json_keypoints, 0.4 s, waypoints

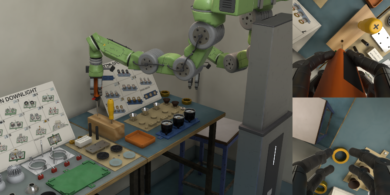R 472 -294 116, 0 0 -100, -50 87 0, 28, tips 18 -22 147, 18 22 146, -18 22 146, -18 -22 146. L 633 299 212, 4 1 -100, -71 70 -2, 17, tips 21 15 144, 18 -19 145, -18 -16 145, -18 17 145. Base. Camera -807 1560 995, 61 -69 -39, -75 -66 0
{"right": {"points": [472.0, -293.6, 235.8, 483.7, -314.5, 115.8, 459.9, -272.9, 115.8], "thumb": [18.4, -22.0, 146.6], "index": [18.4, 21.9, 146.2], "middle": [-18.4, 22.0, 146.2], "ring": [-18.4, -22.1, 146.2]}, "left": {"points": [629.1, 298.5, 331.5, 620.1, 312.3, 211.2, 646.6, 286.0, 212.0], "thumb": [21.3, 14.8, 144.4], "index": [18.4, -18.6, 145.3], "middle": [-18.4, -16.5, 145.3], "ring": [-18.4, 16.8, 145.1]}, "base": [0.0, 0.0, 0.000]}

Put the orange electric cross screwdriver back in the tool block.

{"right": {"points": [471.5, -293.7, 235.9, 483.5, -314.7, 115.9, 459.5, -272.8, 115.9], "thumb": [18.4, -22.2, 146.5], "index": [18.4, 22.3, 146.3], "middle": [-18.4, 22.4, 146.3], "ring": [-18.4, -22.4, 146.3]}, "left": {"points": [622.8, 291.4, 318.7, 619.1, 300.0, 198.5, 635.1, 284.1, 199.0], "thumb": [18.1, -18.1, 124.1], "index": [20.4, 28.8, 112.4], "middle": [-18.4, 27.8, 113.0], "ring": [-18.4, -28.9, 112.2]}}
